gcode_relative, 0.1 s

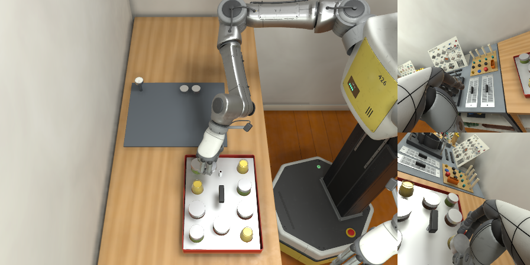R 624 19 151, 0 0 -100, 73 69 0, 32, tips 14 25 134, 26 73 135, 7 73 135, -12 47 60. L 384 450 362, 0 0 -100, -95 -30 0, 104, tips 9 10 133, 25 -112 135, 6 -113 135, -11 -113 131. Base. Camera 809 595 1268, -13 -54 -83, -97 24 0

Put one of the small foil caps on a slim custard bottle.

T1 G91 G1 X-6.1 Y23.4 Z-0.5 A-0.1 B0.1 C1.4 S17.5
